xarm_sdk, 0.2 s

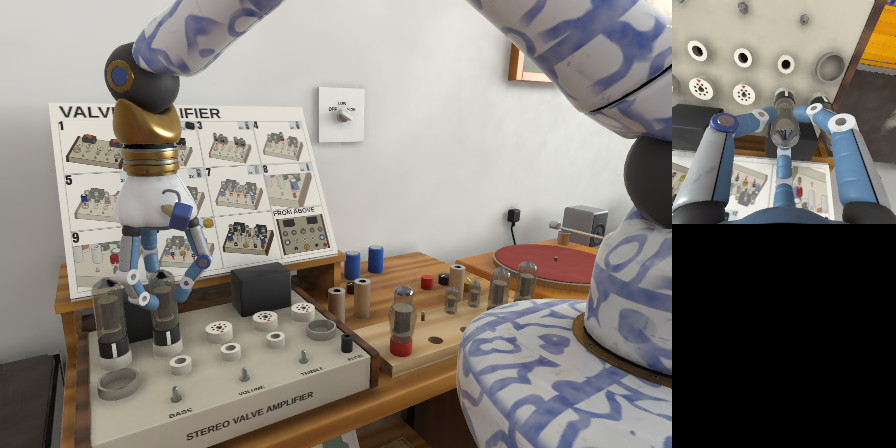R 445 398 936, 1 0 -100, 37 93 0, 23, tips 0 -18 146, 17 11 146, -18 11 145. Base. Camera -84 456 1151, 84 -48 -25, -49 -87 1
arm.set_servo_cartesian([444.6, 398.2, 936.2, 179.8, 0.4, 158.4])
arm.set_gripper_position(140)
arm.move_thumb(0.0, -17.8, 145.6)
arm.move_index(16.9, 10.7, 145.7)
arm.move_middle(-18.3, 11.0, 145.2)
base.move(0.0, 0.0, 0.0)

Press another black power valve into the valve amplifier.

arm.set_servo_cartesian([444.2, 398.0, 935.7, 180.2, 0.3, 158.4])
arm.set_gripper_position(53)
arm.move_thumb(0.0, 6.6, 132.2)
arm.move_index(-13.5, -7.5, 124.4)
arm.move_middle(11.0, -6.3, 125.6)
base.move(0.1, 0.1, 0.0)
